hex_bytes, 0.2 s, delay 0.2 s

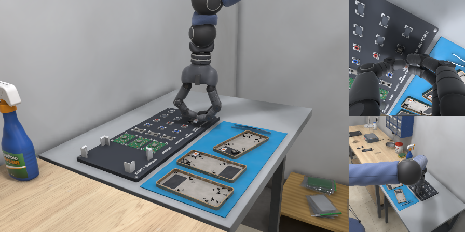R 57 374 931, -8 100 0, 97 7 -22, 2, tips 0 -13 159, 15 9 159, -15 14 160. Base. Camera 407, -1 36 93, 100 4 0

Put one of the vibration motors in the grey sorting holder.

9367FD8267FF80A82AFFB800800800800800800800800800800800800
